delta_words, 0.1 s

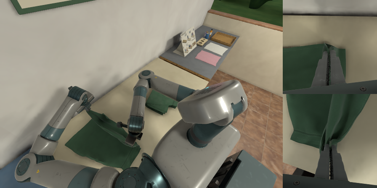R -10 806 300, -5 100 4, 40 -2 92, 3. L -330 749 502, -13 94 30, 54 -19 82, 4. Base. Camera 955, 4 75 66, 100 -5 0

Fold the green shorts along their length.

R left 15 down 4 near 21 tipaway 1 ccw 10 close 3 L left 22 down 7 near 31 tipaway 2 tipright 2 open 2
